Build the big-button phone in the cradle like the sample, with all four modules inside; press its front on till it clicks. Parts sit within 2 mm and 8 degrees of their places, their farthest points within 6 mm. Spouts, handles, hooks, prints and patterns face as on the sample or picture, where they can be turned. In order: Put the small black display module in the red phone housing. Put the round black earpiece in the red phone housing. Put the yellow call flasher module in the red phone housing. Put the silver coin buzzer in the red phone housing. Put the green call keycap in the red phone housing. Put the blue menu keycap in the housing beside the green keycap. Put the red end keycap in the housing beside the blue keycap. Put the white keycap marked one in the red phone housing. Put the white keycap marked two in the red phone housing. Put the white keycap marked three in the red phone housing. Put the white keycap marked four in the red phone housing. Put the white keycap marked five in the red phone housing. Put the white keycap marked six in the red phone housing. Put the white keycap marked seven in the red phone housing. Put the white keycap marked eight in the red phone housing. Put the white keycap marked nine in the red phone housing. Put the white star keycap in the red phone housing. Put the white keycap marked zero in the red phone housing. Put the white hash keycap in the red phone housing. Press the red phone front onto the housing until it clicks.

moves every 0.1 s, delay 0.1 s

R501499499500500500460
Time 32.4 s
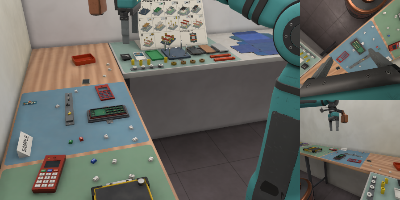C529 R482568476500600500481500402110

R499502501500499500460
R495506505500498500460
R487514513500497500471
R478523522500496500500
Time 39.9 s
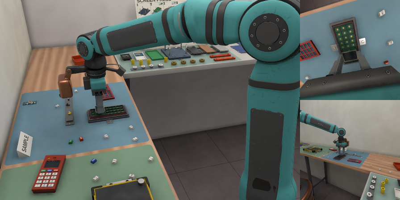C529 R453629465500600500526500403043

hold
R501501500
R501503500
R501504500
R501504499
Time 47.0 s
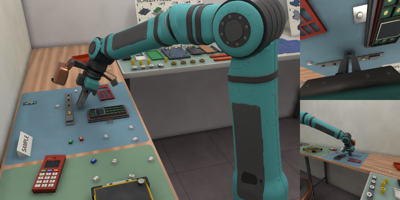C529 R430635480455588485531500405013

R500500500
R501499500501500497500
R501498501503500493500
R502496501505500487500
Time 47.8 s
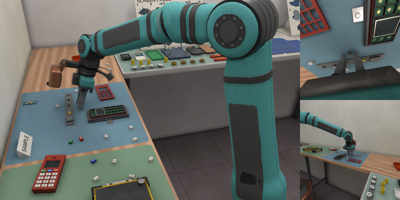C529 R432634480477597492531500405023

R503494500507500481500
R502496500505500486500
R502496499503500492500
R501498499
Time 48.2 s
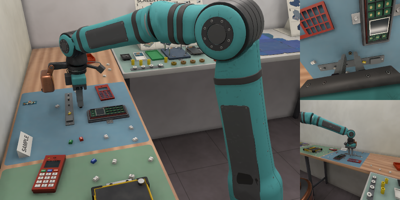C529 R432632480498600500531500405023

hold
hold
R501503499
R501507498
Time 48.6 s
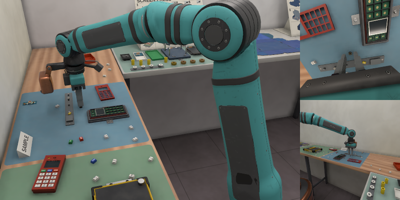C529 R432632480500600500531500405023

R501509498
R500507499
R501504499
R501502499
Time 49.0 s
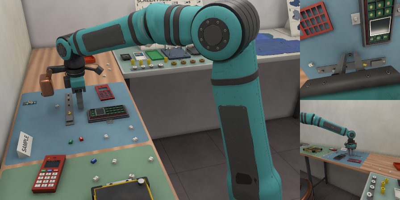C529 R432635480500600500531500405023

hold
hold
R500499499500500500486
hold
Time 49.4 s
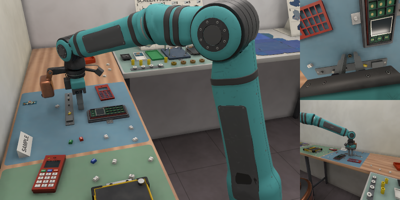C529 R432636480500600500531500405023

hold
R501498499500500500497
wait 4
R500493499
R501486498
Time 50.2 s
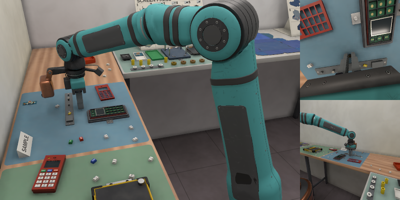C529 R432636480500600500531500405010

R505475494
R512469488
R521474477
R530485467
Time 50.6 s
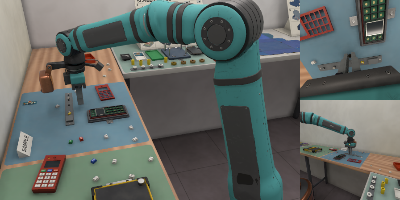C529 R434628478500600500531500405010

R533499463
R531507466
R522509476
R513507486
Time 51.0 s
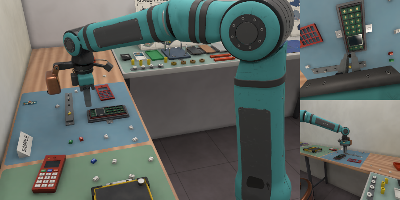C529 R444627467500600500531500405010

R506504494
hold
hold
hold
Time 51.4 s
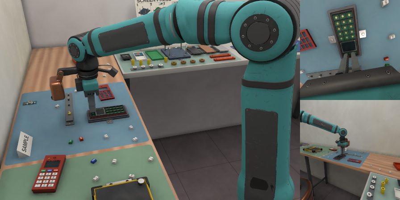C529 R447630464500600500531500405010

R501501499
R501503498
R501504498
R501503499
R501502499
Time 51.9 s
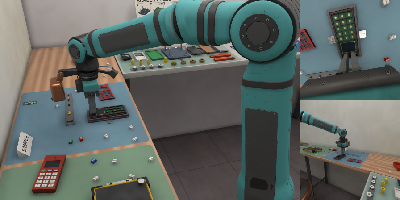C529 R447631464500600500531500405010

hold
hold
hold
R501499499500500501508
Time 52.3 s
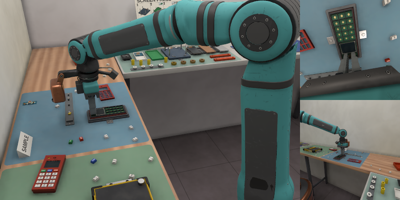C529 R447632464500600500531500405010

hold
hold
hold
R500498500
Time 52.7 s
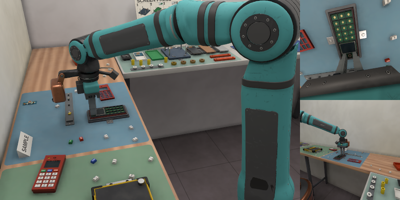C529 R447632464500600500531500405018

R500496499
R500492499500501500505
R496486500501505500500
R491481501501510500500
R480482502500514500500
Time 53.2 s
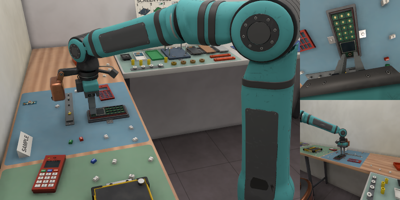C529 R446629464500600500528500404023

R471486503500517500500
R464495505500519500500
R461502505500519500500
R464510505500519500500
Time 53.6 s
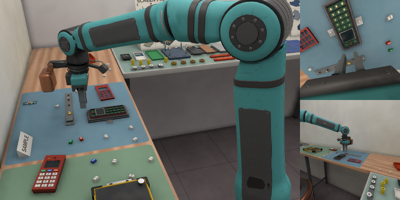C529 R436625465500600500507500400023

R469515504500518500500
R479515502500516500500
R488511501500512501500
R496505500500507501500
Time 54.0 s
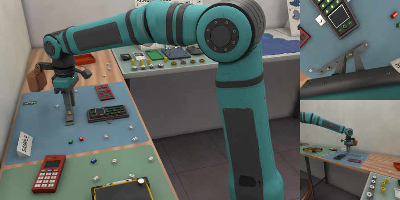C529 R426630467501600500486500401023

hold
hold
hold
R500503499501500500500
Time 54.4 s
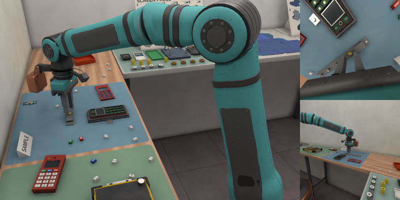C529 R425631467500600500482499402023

R500507499
R500509499
R501507499
R501504499
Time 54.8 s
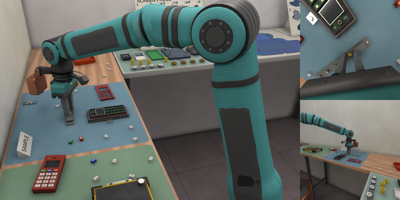C529 R425634467500600500482500402023

R501504499500500500486
hold
hold
hold
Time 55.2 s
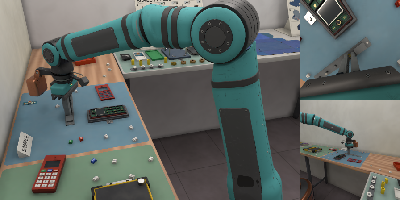C529 R425635467500600500481500402008

hold
hold
R501492500500500500515
R501485500
R501485500
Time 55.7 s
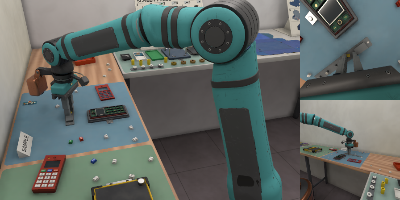C529 R425634468500600500481500402022

R501491498
hold
hold
hold
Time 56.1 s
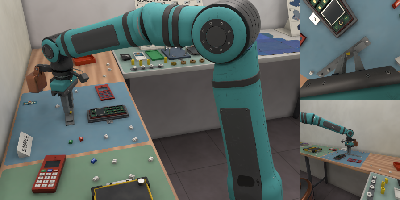C529 R425632468500600500481500402023

hold
R502503502
R502507504500501500500
R502508504
R501506501
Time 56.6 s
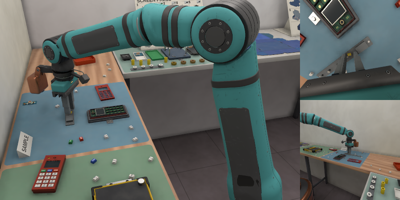C529 R425634469500600500481500402023

R501503499
hold
R501500499
R500499499500500500486
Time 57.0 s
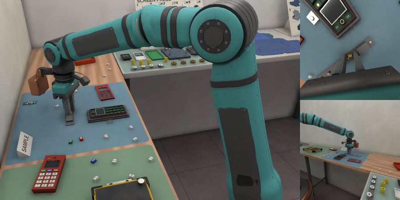C529 R425635469500600500481500402023

hold
hold
R501499499
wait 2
R501493499
R502486499500498500500
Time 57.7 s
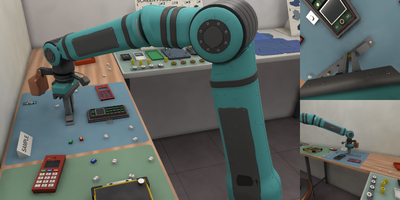C529 R425635469500600500481500402011

R508475496500494500500
R517469493500489500500
R532474486500484500500
R545485481500480500500
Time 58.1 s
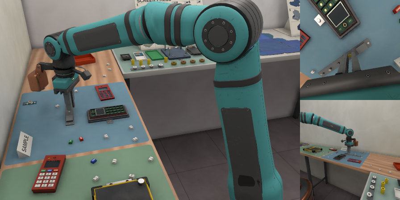C529 R429627468500600500489500401011

R551500479500477500500
R548509481500477500500
R534511487500481500500
R520509492500486500500
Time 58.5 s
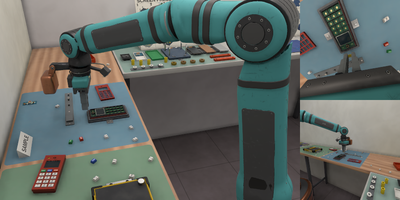C529 R445627461500600500516500401011

R508504496500492500500
R503501498500496500500
R501499499
hold
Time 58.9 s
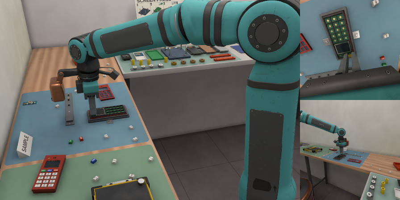C529 R448629460500600500526500403011

hold
R501501499
R501503499
R501504499
R501504499
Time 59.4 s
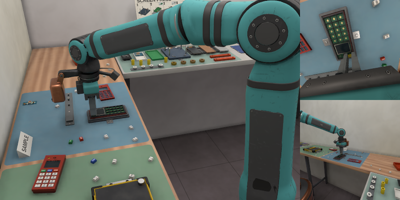C529 R448631460500600500526500403011

hold
R501501499
R500500499
hold
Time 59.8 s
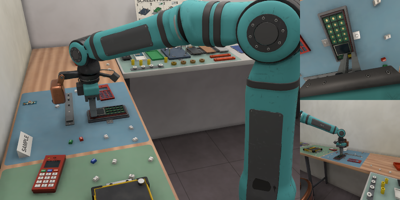C529 R448632460500600500526500403011

hold
R501499499
hold
R501499499500500500507
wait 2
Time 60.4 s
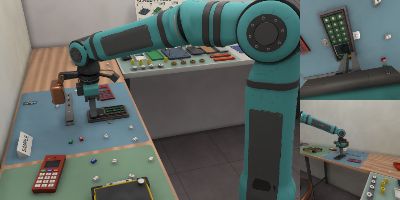C529 R448632460500600500526500403017

hold
R501498499
R501495499
R500489500500499500503
R496481504500495500500
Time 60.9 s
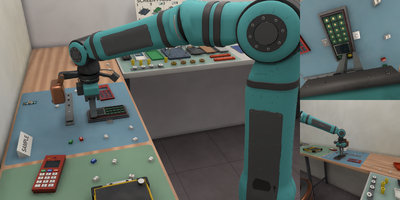C529 R448631460500600500526500404021

R490475511500491500500
R480476522500487500500
R470481531500484500500
R462489539500482500500
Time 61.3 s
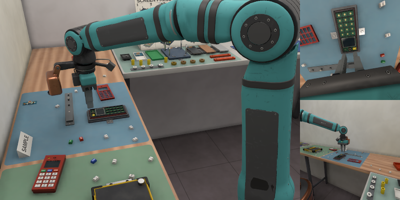C529 R442623466500600500540500408021

R459496543501481500500
R458502545501481500500
R459506544501482500500
R462512540500482500500
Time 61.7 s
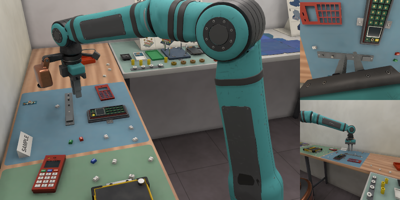C529 R427623482500600500560500420021

R468517534500482500500
R478516523500484500500
R488512513501488501500
R496506504501493501500
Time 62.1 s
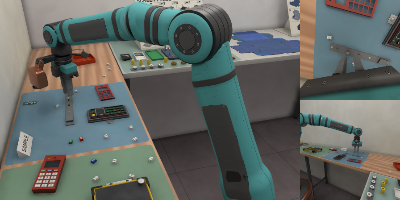C529 R418628492501600500573499432021

hold
R500500500
hold
hold
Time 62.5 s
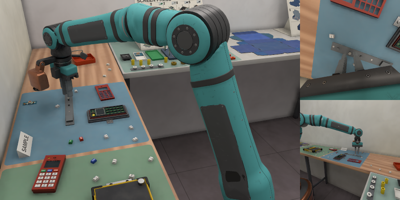C529 R418630493500600500576500435021

R501503499
R501507499
R501508499
R500507499
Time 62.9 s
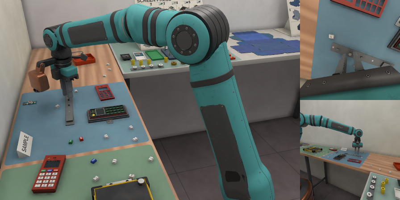C529 R418632493500600500576500435021

R501504499
hold
R501500499
hold
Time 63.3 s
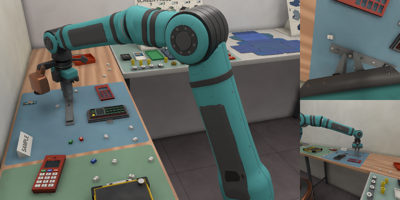C529 R418634493500600500576500435021

R500499499500500500487
hold
hold
R501498499
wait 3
R501494499
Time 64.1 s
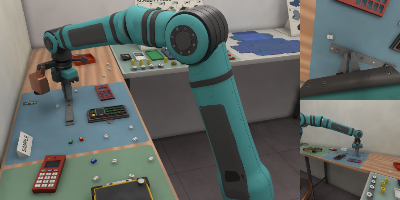C529 R418634493500600500576500435008

R501488498
R505478495
R510472490
R520473482
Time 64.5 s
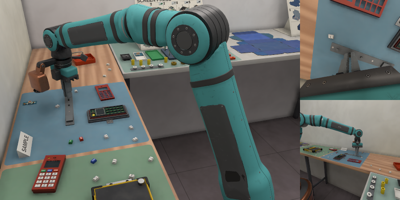C529 R419629492500600500576500435008

R529479475
R536487469
R540494466
R541500465
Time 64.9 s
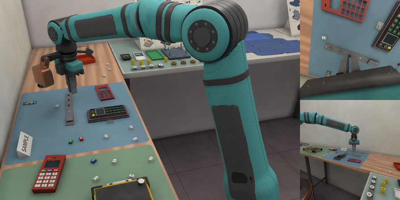C529 R428623483500600500576500435008

R540505465
R536510468
R531515472
R522514481
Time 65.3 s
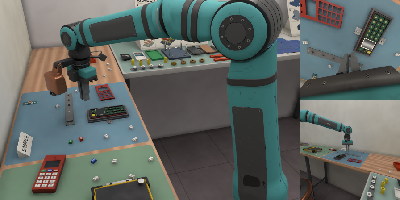C529 R442625472500600501576501435008

R513511489
R506505495
hold
hold
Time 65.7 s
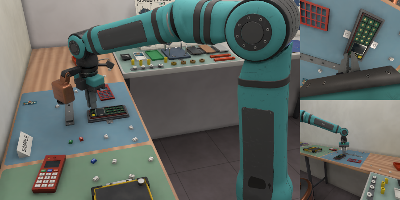C529 R446629468500600500576500435008

hold
R500501499
R500504498
R501505498
R501504499
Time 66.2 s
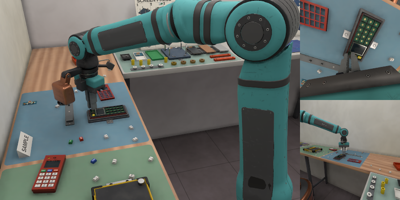C529 R446630468500600500576500435008

R501502499
R500501499
hold
hold
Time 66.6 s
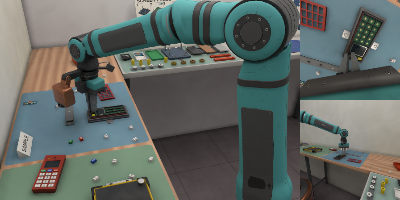C529 R446632468500600500576500435008

hold
R501499499500500500507
hold
hold
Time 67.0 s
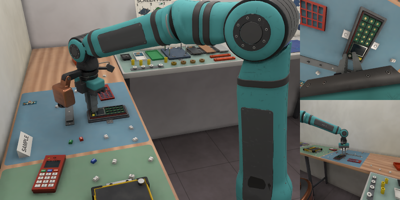C529 R446632468500600500576500435015

hold
R501497499
R501493499
R500485496500497500506
R498477490500492500500
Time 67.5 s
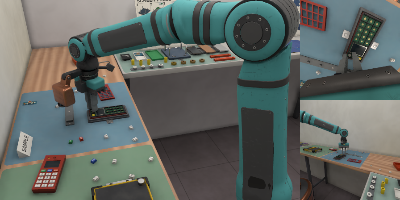C529 R446630468500600500576500435021

R495475478500486500500
R492478463500481500500
R490485451500479500500
R488492444500477500500
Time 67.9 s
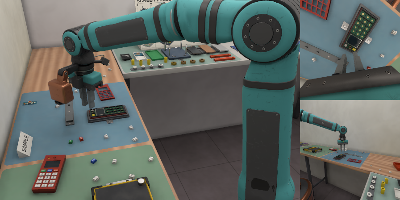C529 R443623457500600500588500452021

R487499441500477500500
R486505440500477500500
R487511442499477500500
R489518449499477500500
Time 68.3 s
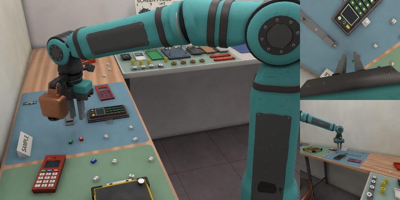C529 R439623439500600501597500475021

R492522461499479500500
R495519475499483500500
R498512487499489500500
hold
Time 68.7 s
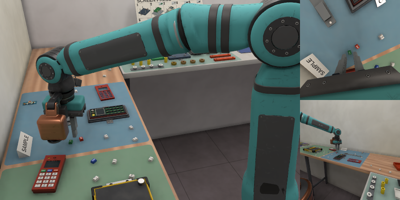C529 R436631426501600500600499501021

R500501498500498501500
hold
hold
R501499500
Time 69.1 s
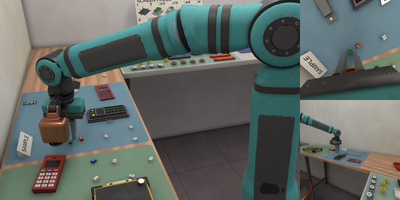C529 R436631425500600500600500502021

hold
hold
R501499501
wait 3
R501503499
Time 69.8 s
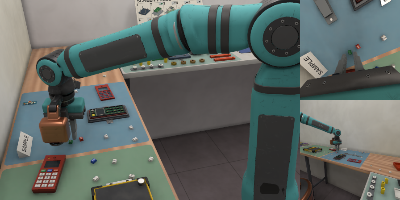C529 R436631426500600500600500502021

R501507499
R501509499
R501507499
R501504500
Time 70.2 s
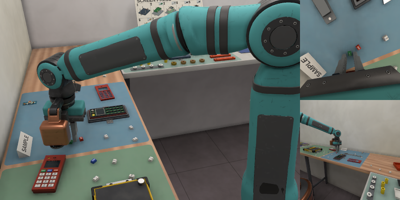C529 R436634426500600500600500502021

R501502500
hold
hold
R500499499500500500486
